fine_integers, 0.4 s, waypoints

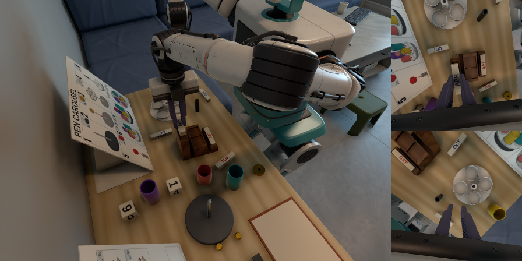R 322 -171 884, 0 1 -100, 58 -81 0, 23. L 405 55 902, 0 4 -100, -100 3 0, 17. Base. Camera 493 527 1404, -19 -63 -75, -94 33 -4
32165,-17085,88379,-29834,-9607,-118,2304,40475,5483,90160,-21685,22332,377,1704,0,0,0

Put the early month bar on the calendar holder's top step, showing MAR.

32930,-24402,88750,-30947,-5232,13,2304,40474,5490,89460,-21715,22351,309,916,-34,-5,1
